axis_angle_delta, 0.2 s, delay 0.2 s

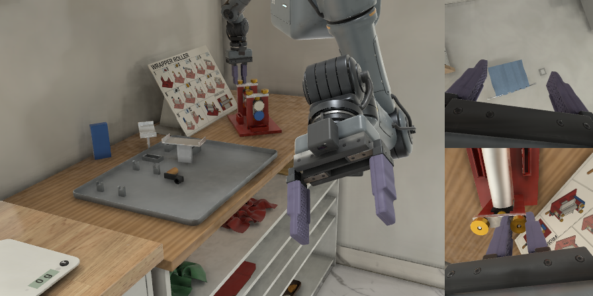R 86 -813 1010, 0 1 -100, 98 21 0, 24. L 161 703 1208, 19 82 -54, -77 47 44, 94. Base. Camera 331 1212 1499, -8 -93 -35, -99 10 -4

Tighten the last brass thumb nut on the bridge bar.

right position: 0.1 -0.2 0.0; rotation: -0.52 -0.60 -0.61 0.9; gripper: 3.9
left position: 0.0 0.0 0.0
base: 0.0 0.0 0.0
